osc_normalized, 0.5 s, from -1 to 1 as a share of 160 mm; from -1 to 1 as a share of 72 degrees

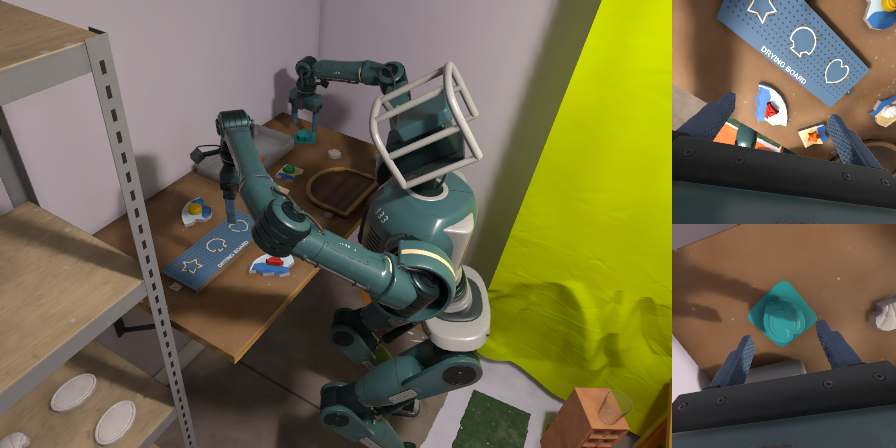R 395 -618 897, 1 0 -100, -89 46 -1, 74. L 461 21 1022, 0 0 -100, 0 -100 0, 110. Base. Camera 185 950 1765, 3 -77 -64, -99 -10 7

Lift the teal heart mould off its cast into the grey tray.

[-0.009, -0.004, -0.182, -0.001, -0.001, -0.007, -0.20, 0.000, 0.000, 0.000, 0.000, 0.000, 0.000, -1.00, 0.000, 0.000, 0.000]
